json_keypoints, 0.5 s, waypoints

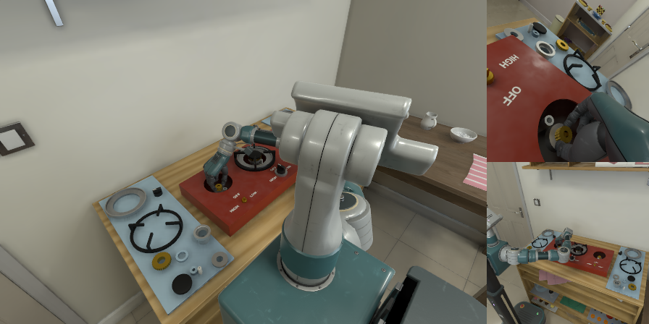R 555 -228 903, 0 2 -100, 6 100 2, 12, tips 16 27 124, 15 64 125, 7 45 70, -10 42 62, -22 40 56. Base. Camera -24 183 1558, 57 -55 -61, -71 -70 -4
{"arm": {"points": [555.5, -230.1, 1023.1, 554.1, -244.3, 902.9, 556.1, -211.9, 903.4], "thumb": [16.1, 27.2, 124.2], "index": [15.5, 64.3, 125.3], "middle": [6.5, 44.8, 69.7], "ring": [-9.9, 41.7, 62.3], "little": [-21.7, 40.4, 55.9]}, "base": [0.0, 0.0, 0.000]}

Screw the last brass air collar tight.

{"arm": {"points": [555.0, -230.2, 1023.6, 553.7, -242.8, 903.4, 555.6, -213.9, 903.8], "thumb": [-0.2, 30.9, 124.3], "index": [30.8, 61.8, 125.3], "middle": [6.5, 44.8, 68.8], "ring": [-10.0, 41.7, 62.4], "little": [-21.2, 40.4, 55.5]}, "base": [0.1, -0.1, 0.000]}
